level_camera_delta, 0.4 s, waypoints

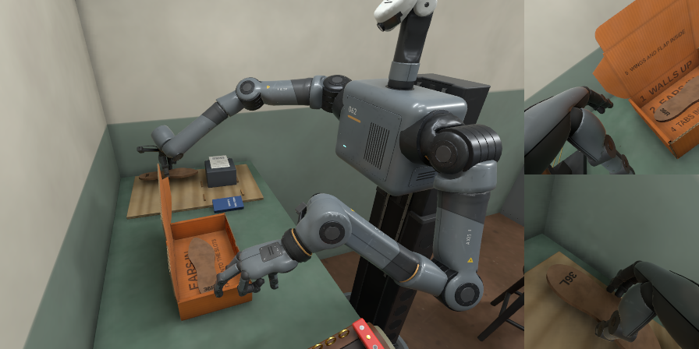R -394 586 1075, 0 100 0, -25 0 97, 53, tips 17 11 124, 26 79 125, 6 81 125, -14 43 56. L -22 491 411, -23 97 5, 95 21 24, 96, tips 16 13 122, 29 -105 124, 6 -107 124, -13 -40 67. Base. Camera 1495, 1 48 87, 100 -2 0

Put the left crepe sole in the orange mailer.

R511420487500490500485t501515499i499493499m500493499r500500500 L501500500500500500499t500500501i500498500m500499501r500500499 B500500500
